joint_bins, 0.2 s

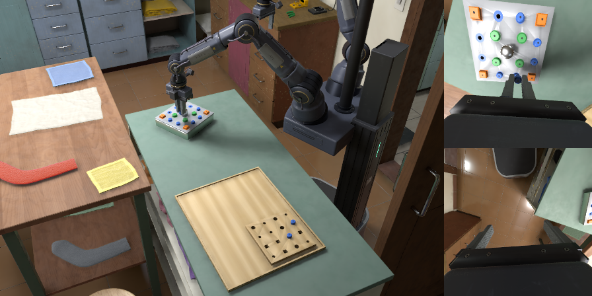R joints -33 32 5 75 -19 86 41, 446 -1 309, 0 0 -100, 0 100 0, 110. L joints 13 39 -34 72 6 62 54, 474 516 109, -1 0 -100, -100 -8 1, 15. Torso joints 562. Base. Camera -691 1522 1157, 52 -57 -64, -74 -67 -1

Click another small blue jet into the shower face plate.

128 128 128 128 128 128 128 255 128 151 132 91 133 144 141 1 128 128 128 128
